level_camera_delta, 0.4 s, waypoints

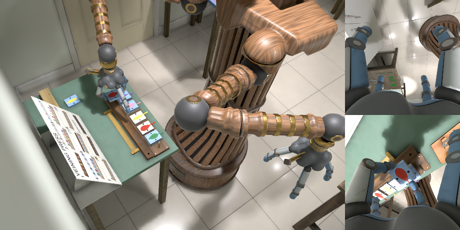R -230 1276 981, -1 100 0, 79 0 62, 66, tips 0 -42 179, 137 0 165, 0 43 178, -137 0 164. L 514 1038 484, 0 100 0, -95 0 32, 195, tips 0 110 179, 110 0 179, 0 -110 179, -110 0 179. Camera 1383, 5 83 56, 100 -6 0

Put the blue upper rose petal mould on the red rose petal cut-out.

R609504402500494499485t500502499i500500500m500498499r500500500 L500500499500500500500
